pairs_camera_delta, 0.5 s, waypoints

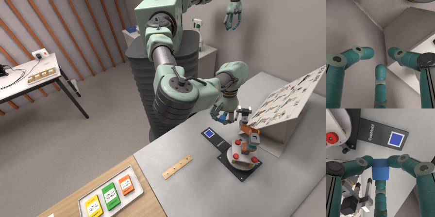R 268 47 669, 12 70 71, -32 -65 69, 26, tips 0 -21 146, 18 10 146, -19 11 146. L 458 -551 995, 14 68 72, -93 33 -13, 25, tips 0 21 146, 18 -10 146, -18 -10 146. Base. Camera 725, -14 -68 -72

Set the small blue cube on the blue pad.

R: position x=-31 y=+50 z=+92 rotation rx=+2.1 ry=+11.2 rz=+11.4 grip=-15 thumb thumb_x=+0 thumb_y=+9 thumb_z=-4 index index_x=-10 index_y=-7 index_z=-5 middle middle_x=+9 middle_y=-6 middle_z=-4 | L: position x=+0 y=+0 z=+0 rotation rx=-0.1 ry=+0.1 rz=-0.1 grip=+1 thumb thumb_x=+0 thumb_y=+0 thumb_z=+0 index index_x=+0 index_y=+0 index_z=+0 middle middle_x=+0 middle_y=+0 middle_z=+0 | base forward=+0 left=+0 turn_left=+0.0
